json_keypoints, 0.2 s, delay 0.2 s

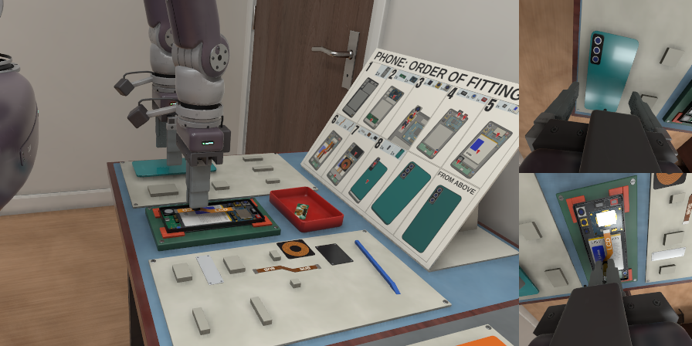R 373 -13 45, 0 0 -100, 0 -100 0, 9. L 374 214 43, 0 0 -100, 1 -100 0, 94. Base. Camera 194 -640 362, 38 84 -38, 92 -38 8
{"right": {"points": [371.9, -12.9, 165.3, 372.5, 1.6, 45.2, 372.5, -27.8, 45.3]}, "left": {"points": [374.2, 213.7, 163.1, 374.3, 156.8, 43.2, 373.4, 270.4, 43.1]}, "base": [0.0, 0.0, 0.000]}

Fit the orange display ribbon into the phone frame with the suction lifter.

{"right": {"points": [371.9, -14.1, 157.1, 371.5, -3.6, 37.1, 371.4, -23.9, 37.1]}, "left": {"points": [374.0, 213.8, 163.1, 374.2, 156.8, 43.2, 373.2, 270.8, 43.1]}, "base": [-0.1, 0.0, 0.000]}
